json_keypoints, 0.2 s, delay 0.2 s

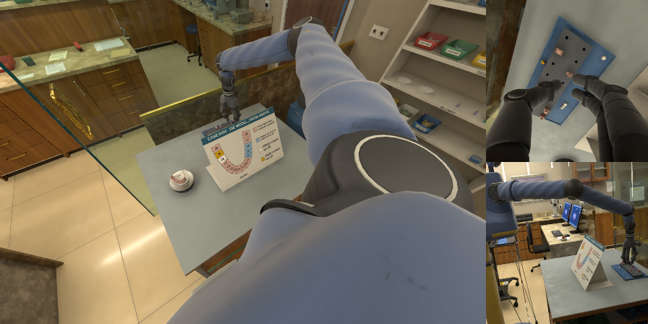R 822 -663 969, -1 1 -100, -97 -23 1, 17, tips 0 -21 176, 15 18 178, -15 19 178. Base. Head -45 52. Camera 111 -64 1732, 43 -43 -79, -71 -71 0
{"arm": {"points": [823.8, -664.2, 1088.8, 840.5, -658.5, 968.6, 804.4, -667.0, 969.0], "thumb": [0.0, -20.8, 176.4], "index": [15.2, 18.2, 177.7], "middle": [-15.2, 19.3, 178.3]}, "base": [0.0, 0.0, 0.000], "head": [-0.787, 0.906]}

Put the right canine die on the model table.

{"arm": {"points": [823.1, -679.6, 1073.7, 839.8, -675.3, 953.5, 803.5, -683.6, 953.9], "thumb": [0.0, -20.0, 175.7], "index": [15.2, 17.7, 177.9], "middle": [-15.2, 19.7, 177.6]}}
